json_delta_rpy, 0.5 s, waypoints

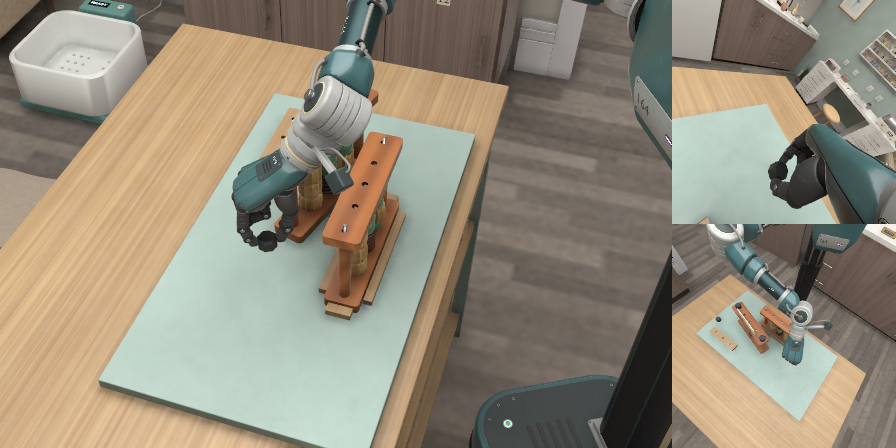R 606 -69 169, 1 0 -100, 100 3 1, 13, tips 15 27 124, 15 64 126, 7 45 63, -10 43 56, -22 42 51. Base. Camera 671 771 1064, -13 -68 -72, -98 20 0

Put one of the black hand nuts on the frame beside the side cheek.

{"arm": {"position": {"x": -96.4, "y": 12.8, "z": 56.5}, "rotation": {"roll": 0.0, "pitch": 0.5, "yaw": 2.7}, "grip": 0.00, "thumb": {"thumb_x": 1.1, "thumb_y": 10.3, "thumb_z": -2.6}, "index": {"index_x": 1.4, "index_y": -10.2, "index_z": -2.6}, "middle": {"middle_x": 0.0, "middle_y": 0.0, "middle_z": -0.1}, "ring": {"ring_x": -0.1, "ring_y": 0.6, "ring_z": -0.4}, "little": {"little_x": 0.6, "little_y": -0.6, "little_z": 0.1}}}
